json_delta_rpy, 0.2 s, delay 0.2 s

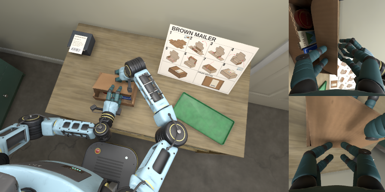R 561 -65 941, 9 34 -93, -33 90 30, 19, tips 18 -18 131, 19 17 131, -19 17 131, -19 -17 131. L 469 -56 966, 93 3 -37, 37 1 93, 47, tips 19 31 131, 19 -32 131, -19 -32 131, -19 31 131. Base. Camera 238 -248 1840, 27 6 -96, 22 -97 0

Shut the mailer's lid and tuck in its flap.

{"right": {"position": {"x": -2.7, "y": -0.3, "z": -3.6}}, "left": {"position": {"x": -4.9, "y": -0.6, "z": -8.9}, "rotation": {"roll": -0.1, "pitch": 2.5, "yaw": 0.0}, "grip": 0.41}}
